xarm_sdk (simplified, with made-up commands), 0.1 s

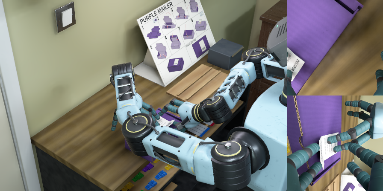R 450 3 902, 81 8 -58, 58 6 81, 46, tips 19 -33 131, 19 29 131, -19 29 131, -19 -32 131. L 559 57 845, -14 -11 -98, 75 63 -17, 112, tips 19 78 123, 19 -80 123, -19 -81 122, -19 78 123. Base. Camera -275 907 1879, 54 -58 -61, -73 -69 1
right.set_servo_cartesian([449.6, 2.8, 902.1, 125.7, 0.2, 95.5])
right.set_gripper_position(350)
right.move_thumb(18.8, -32.8, 131.2)
right.move_index(18.6, 29.4, 131.2)
right.move_middle(-18.6, 29.3, 131.3)
right.move_ring(-18.6, -31.8, 131.0)
left.set_servo_cartesian([558.8, 57.3, 844.7, -169.9, -0.2, 130.0])
left.set_gripper_position(850)
left.move_thumb(18.6, 78.4, 123.4)
left.move_index(18.6, -80.3, 122.5)
left.move_middle(-18.6, -81.1, 121.7)
left.move_ring(-18.6, 78.4, 123.4)
base.move(0.0, 0.0, 0.0)

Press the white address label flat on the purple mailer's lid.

right.set_servo_cartesian([440.5, 1.7, 903.6, 125.9, 0.2, 95.4])
right.set_gripper_position(414)
right.move_thumb(18.8, -35.5, 131.1)
right.move_index(18.6, 35.1, 131.1)
right.move_middle(-18.6, 35.5, 131.2)
right.move_ring(-18.6, -35.6, 131.1)
left.set_servo_cartesian([560.7, 58.2, 837.6, -172.2, -0.5, 130.4])
left.move_index(18.6, -67.3, 129.5)
left.move_middle(-18.6, -65.1, 130.7)
left.move_ring(-18.6, 77.7, 123.1)
base.move(0.1, 0.0, 0.0)
